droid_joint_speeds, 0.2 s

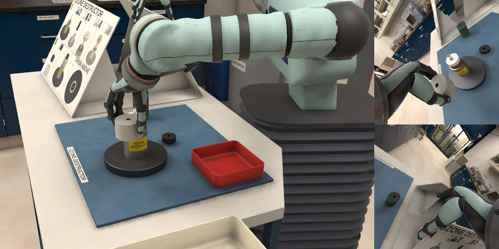R joints 132 41 -87 104 -122 96 -116, 469 32 1113, 0 0 -100, 100 0 0, 81, tips 13 -10 103, 18 89 104, 3 90 105. L joints 83 99 -78 85 -66 69 110, 514 448 1005, -1 -1 -100, -70 71 0, 45, tips 13 -9 105, 17 -67 105, 3 -66 106. Torso joints 208. Base. Camera 456 1152 1341, -7 -90 -43, -100 6 3

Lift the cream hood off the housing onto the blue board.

[0.00, 0.00, 0.00, 0.00, 0.00, 0.00, 0.00, 0.00, 0.000, 0.000, 0.000, 0.000, 0.000, 0.000, 0.000, 0.000, 0.000, -0.51, -0.13, -0.09, -0.31, 0.45, -0.45, -0.39, 0.62, 0.000, 0.000, 0.000, 0.000, 0.000, 0.000, 0.000, 0.000, 0.000, 0.000, 0.000, 0.000, 0.00]
